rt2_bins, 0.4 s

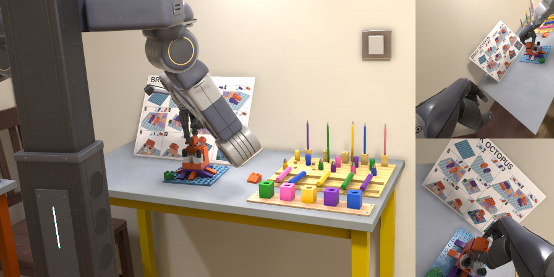R 441 -118 120, 0 0 -100, 99 -12 0, 15, tips 16 26 125, 16 67 126, 7 45 63, -10 43 56, -22 41 51. L 401 321 312, 0 0 -100, -82 57 -1, 12, tips 15 -28 124, 16 -67 126, 6 -43 74, -10 -40 66, -21 -39 59. Base. Camera -1179 -675 600, 92 29 -27, 28 -96 -7

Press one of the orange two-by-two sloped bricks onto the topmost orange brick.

0 129 128 123 128 128 130 255 128 128 128 128 128 128 128 128 128 128 128 128 128 128 128 128 128 128 128 128 128 222 128 128 128 128 128 128 128 128 128 128 128 128 128 128 128 128 128 128
